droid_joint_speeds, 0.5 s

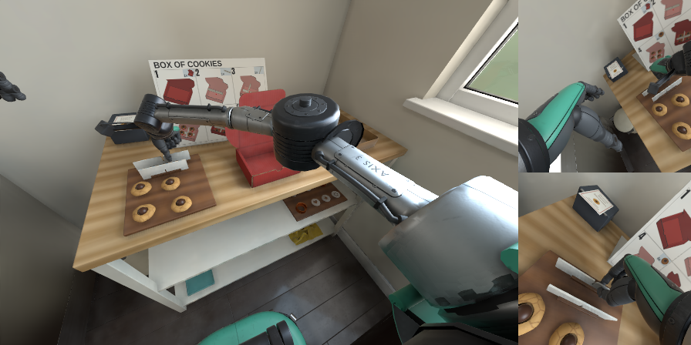R joints 98 -2 -100 52 64 -60 59, 663 85 45, 0 -1 -100, 100 9 0, 0, tips 15 37 124, 17 52 125, 6 44 72, -10 40 64, -21 39 57. L joints 101 62 -62 103 74 -90 37, 544 278 284, 1 -1 -100, -100 0 -1, 96, tips 15 12 123, 21 -106 124, 4 -106 125, -13 -107 122, -28 -104 102. Torso joints 226. Base. Camera 145 -30 428, 65 -27 -71, -34 -94 5

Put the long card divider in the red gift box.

[0.12, 0.18, 0.07, 0.30, 0.00, -0.12, 0.05, 1.00, 0.000, 0.000, 0.000, 0.000, 0.000, 0.000, 0.000, 0.000, -0.005, 0.000, 0.002, -0.003, 0.000, 0.002, -0.003, 0.00, 0.00, 0.00, 0.00, 0.00, 0.00, 0.00, 0.00, 0.000, 0.000, 0.000, 0.000, 0.000, 0.000, 0.000, 0.000, 0.000, 0.000, 0.000, 0.000, 0.000, 0.000, 0.000, 0.000, 0.000, 0.000, 0.000]
